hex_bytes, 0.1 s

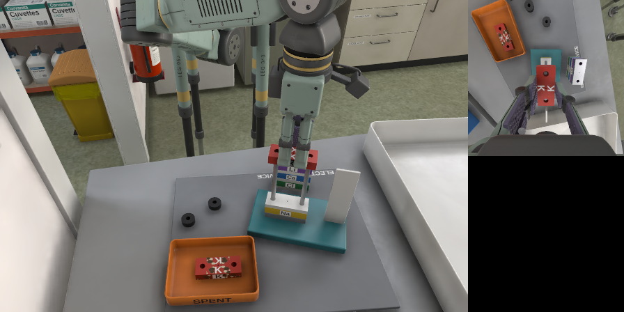R 92 364 419, 0 100 0, 24 0 97, 31. Base. Camera 559, -1 67 74, 100 2 0

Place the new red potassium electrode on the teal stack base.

7FE8028B1800800800D4A800800800
